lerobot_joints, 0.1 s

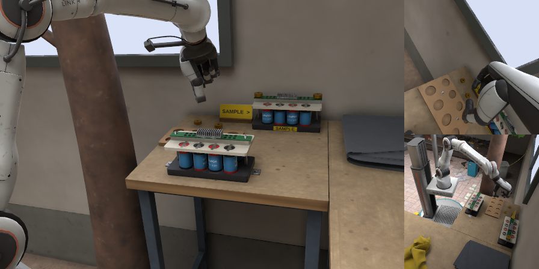R joints 33 17 85 11 55 -75, 655 -295 120, 3 -16 -99, 98 20 -1, 20, tips 24 37 155, 24 96 157, 9 62 105, -14 57 94, -30 55 84. Torso joints 363. Base. Camera -345 -410 438, 91 11 -39, 9 -99 -7
{"j1.pos": 33.0, "j2.pos": 16.9, "j3.pos": 85.3, "j4.pos": 11.1, "j5.pos": 55.5, "j6.pos": -74.7, "grip.pos": 15, "thumb_x.pos": 24.3, "thumb_y.pos": 37.0, "thumb_z.pos": 154.9, "index_x.pos": 23.8, "index_y.pos": 95.9, "index_z.pos": 156.8, "middle_x.pos": 9.1, "middle_y.pos": 61.7, "middle_z.pos": 105.2, "ring_x.pos": -13.9, "ring_y.pos": 56.7, "ring_z.pos": 94.1, "little_x.pos": -30.5, "little_y.pos": 55.3, "little_z.pos": 84.4, "t1.pos": 363.4, "forward.pos": 0.0, "left.pos": 0.0, "turn_left.pos": 0.0}

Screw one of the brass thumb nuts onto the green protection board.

{"j1.pos": 32.1, "j2.pos": 25.5, "j3.pos": 75.5, "j4.pos": 14.7, "j5.pos": 61.0, "j6.pos": -80.9, "grip.pos": 15, "thumb_x.pos": 24.3, "thumb_y.pos": 37.1, "thumb_z.pos": 155.0, "index_x.pos": 23.8, "index_y.pos": 95.8, "index_z.pos": 156.7, "middle_x.pos": 9.1, "middle_y.pos": 61.7, "middle_z.pos": 105.4, "ring_x.pos": -13.9, "ring_y.pos": 56.8, "ring_z.pos": 94.2, "little_x.pos": -29.6, "little_y.pos": 55.9, "little_z.pos": 83.8, "t1.pos": 363.4, "forward.pos": 0.0, "left.pos": 0.0, "turn_left.pos": 0.0}
